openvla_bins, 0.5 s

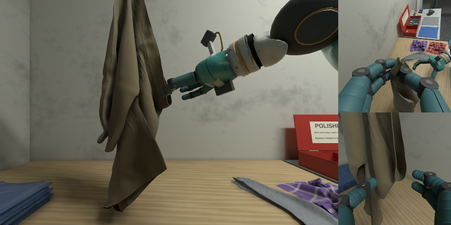R 19 -52 317, -65 25 71, 71 -11 69, 60, tips 0 -39 145, 12 38 146, -12 38 146. L -115 -362 351, 72 57 40, 33 24 -91, 0, tips 0 6 146, 12 -5 146, -12 -5 148. Base. Head 0 0. Camera 1110, 0 -100 0

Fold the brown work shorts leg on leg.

125 130 133 128 128 128 122 128 128 128 128 128 128 128 128 128 128 128 128 128 128 128 0 128 128 128 128 128 128 128 128 128 128 128 128 128 128
